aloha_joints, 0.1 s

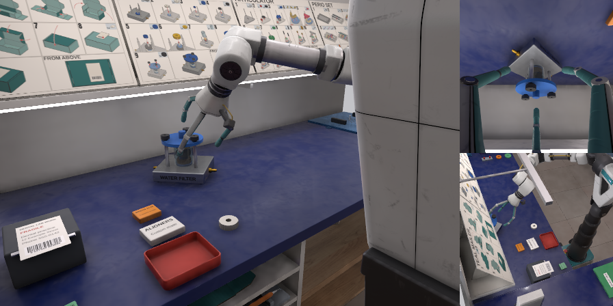R joints 62 43 -61 101 -140 76 172, 689 -158 141, 65 0 -76, 39 86 32, 128, tips 0 -70 199, 61 35 200, -61 35 200. Torso joints 452. Base. Camera -56 272 408, 75 -56 -35, -60 -80 -2
[1.089, 0.757, -1.071, 1.766, -2.440, 1.328, 2.998, 0.73, 0.000, -0.070, 0.199, 0.061, 0.035, 0.200, -0.061, 0.035, 0.200, 0.452, 0.000, 0.000, 0.000]

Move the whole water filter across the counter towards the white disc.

[1.081, 0.696, -1.072, 1.619, -2.464, 1.246, 2.937, 0.73, 0.000, -0.070, 0.199, 0.061, 0.035, 0.200, -0.061, 0.035, 0.200, 0.453, 0.000, 0.000, 0.000]
